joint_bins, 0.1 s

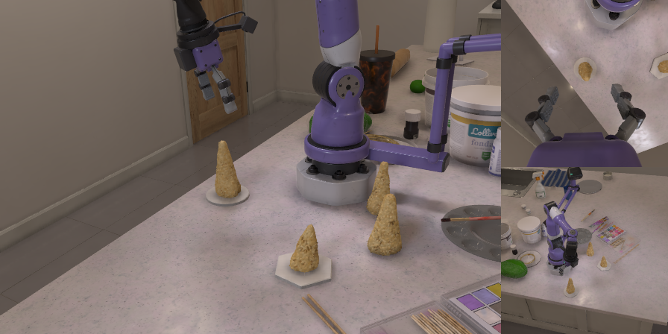R joints 42 -1 110 33 84 -43, 126 -168 182, -22 12 -97, 51 86 -1, 82. Camera 803 327 435, -77 -50 -41, -53 85 -5

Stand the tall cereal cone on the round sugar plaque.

done
